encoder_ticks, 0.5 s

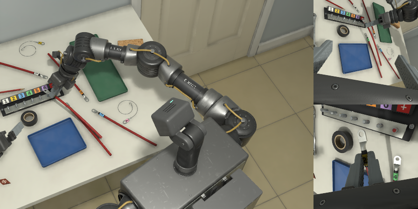R joints 96 -5 -95 44 -62 18 -46, 682 75 885, 15 47 -87, 22 -87 -44, 9. L joints 92 75 -54 114 -66 22 -55, 515 340 1101, 52 -66 -54, -50 -75 43, 110. Torso joints 605. Base. Camera -344 534 2458, 39 -39 -83, -64 -77 6
3139,1996,971,2550,1341,2258,1529,9,3095,2896,1439,3345,1301,2303,1420,110,605,0,0,2048

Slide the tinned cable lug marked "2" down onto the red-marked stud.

3109,2067,979,2617,1353,2233,1512,0,3095,2897,1439,3345,1301,2304,1419,110,605,0,0,2048
